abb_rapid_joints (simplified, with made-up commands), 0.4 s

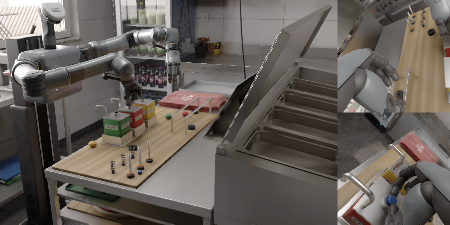R joints 74 57 -59 108 112 -67 -36, 514 -20 149, 2 0 -100, -15 99 -1, 5, tips 17 30 107, 25 58 109, 6 44 68, -13 41 60. L joints 86 74 -67 97 112 -63 -14, 623 175 240, -1 0 -100, -57 82 1, 36, tips 17 -21 124, 26 -73 124, 6 -73 124, -13 -40 67. Torso joints 631. Base. Camera 1389 -1451 649, -41 86 -31, 90 43 -2
T_ROB_R: MoveAbsJ [73.8,57.5,-58.7,108.3,111.8,-66.7,-36.3], v10, fine, tool0;
T_ROB_R: g_MoveTo 5.0;
T_ROB_R: Set_thumb [16.9,29.7,107.3];
T_ROB_R: Set_index [25.0,58.5,109.2];
T_ROB_R: Set_middle [5.6,43.9,67.6];
T_ROB_R: Set_ring [-13.3,41.1,59.7];
T_ROB_L: MoveAbsJ [86.3,73.9,-67.4,96.8,112.4,-62.9,-14.0], v10, fine, tool0;
T_ROB_L: g_MoveTo 35.6;
T_ROB_L: Set_thumb [16.8,-20.7,123.7];
T_ROB_L: Set_index [25.9,-72.7,124.3];
T_ROB_L: Set_middle [5.6,-73.0,124.4];
T_ROB_L: Set_ring [-13.1,-40.2,66.7];
Set_torso [630.8];
Set_base [0.0,0.0,0.0];

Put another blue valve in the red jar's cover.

T_ROB_R: MoveAbsJ [73.7,57.5,-58.7,108.3,111.8,-66.6,-36.3], v10, fine, tool0;
T_ROB_R: g_MoveTo 17.1;
T_ROB_R: Set_thumb [16.8,19.8,108.2];
T_ROB_R: Set_index [26.1,71.3,108.5];
T_ROB_R: Set_middle [5.6,43.9,70.1];
T_ROB_R: Set_ring [-13.3,40.6,62.2];
T_ROB_L: g_MoveTo 35.9;
T_ROB_L: Set_thumb [16.9,-20.8,123.8];
T_ROB_L: Set_index [25.9,-73.1,124.7];
T_ROB_L: Set_middle [5.6,-73.4,124.6];
T_ROB_L: Set_ring [-13.2,-40.4,66.6];
